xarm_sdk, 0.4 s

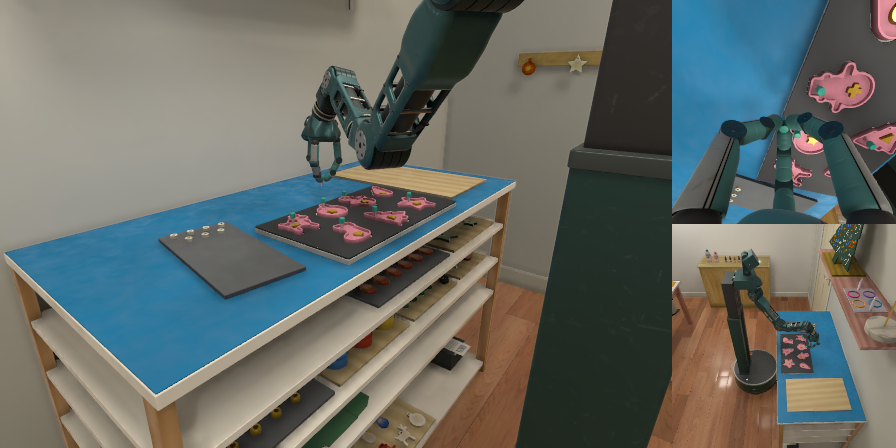R 568 -259 868, 0 1 -100, -99 17 0, 7, tips 0 -11 152, 10 6 152, -11 6 152. Base. Camera -139 509 1115, 61 -71 -34, -76 -65 -1
arm.set_servo_cartesian([567.7, -259.3, 867.5, -180.0, 0.4, -99.6])
arm.set_gripper_position(38)
arm.move_thumb(0.0, -11.2, 151.9)
arm.move_index(9.7, 5.6, 152.3)
arm.move_middle(-10.8, 6.3, 152.0)
base.move(0.0, 0.0, 0.0)

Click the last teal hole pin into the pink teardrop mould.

arm.set_servo_cartesian([540.6, -375.8, 867.7, -180.0, 0.3, -109.4])
arm.set_gripper_position(0)
arm.move_thumb(0.0, -3.3, 147.9)
arm.move_index(-1.3, -0.4, 146.4)
arm.move_middle(0.3, -0.2, 145.3)
